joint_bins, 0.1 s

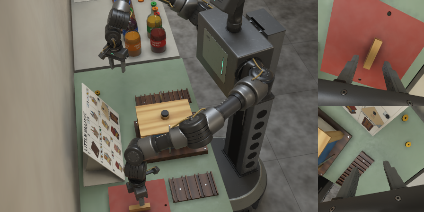R joints 123 29 -120 104 -70 25 -59, 521 -237 1074, 0 1 -100, 66 -75 -1, 50. L joints 96 25 -126 57 -64 23 -59, 648 360 892, -1 0 -100, 7 100 0, 50. Torso joints 749. Base. Camera 868 1213 2382, -24 -64 -73, -92 38 -3

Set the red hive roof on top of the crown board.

130 130 125 123 127 130 112 117 125 125 125 121 130 132 117 116 128 128 128 128
